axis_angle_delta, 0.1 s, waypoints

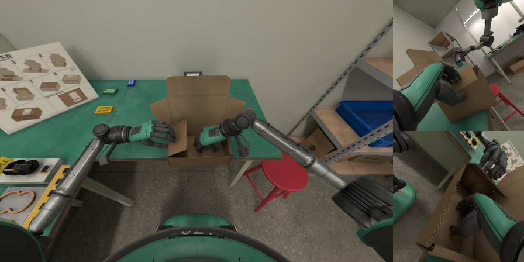R 405 -46 818, 8 1 -100, 0 100 1, 43, tips 15 17 124, 21 75 126, 4 76 125, -12 77 122, -28 78 109. L 396 108 889, 4 -76 -65, -3 65 -76, 36, tips 15 -21 125, 21 -73 126, 4 -72 125, -13 -73 122, -28 -75 109. Base. Head 0 46. Camera 122 0 1310, 62 0 -79, 0 -100 0

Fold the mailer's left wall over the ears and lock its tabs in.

right position: 0.0 -0.2 -1.2; rotation: -0.78 0.43 -0.45 0.3; gripper: 2.9; thumb: 0.1 0.5 0.0; index: 0.0 0.3 0.0; middle: 0.0 0.0 0.0; ring: 0.0 0.0 -0.1; little: -0.1 0.1 0.0
left position: 0.6 -1.0 -1.4; rotation: 1.00 -0.01 0.06 16.3; gripper: 3.8; thumb: 0.0 0.0 0.0; index: 0.0 0.0 0.0; middle: 0.0 -0.4 0.2; ring: 0.0 0.0 0.0; little: 0.0 0.0 0.0
base: 0.0 0.0 0.0
head: 0.3 0.0
